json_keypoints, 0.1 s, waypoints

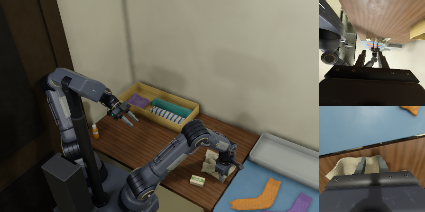R 441 -420 17, 1 0 -100, -99 13 -1, 36. L 383 104 191, 0 -86 -51, 100 0 0, 35. Base. Camera -607 -828 1376, 62 47 -63, 57 -82 -5
{"right": {"points": [440.1, -420.1, 136.7, 468.8, -423.9, 16.9, 413.1, -416.8, 16.5]}, "left": {"points": [382.9, 207.1, 251.5, 410.3, 103.6, 190.6, 355.0, 103.7, 190.8]}, "base": [0.0, 0.0, 0.000]}

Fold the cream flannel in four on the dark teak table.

{"right": {"points": [440.8, -420.0, 136.8, 468.8, -423.7, 16.9, 413.2, -416.7, 16.8]}, "left": {"points": [383.7, 207.5, 251.4, 411.0, 104.0, 190.5, 355.7, 104.1, 190.7]}, "base": [-0.4, 0.0, 0.000]}
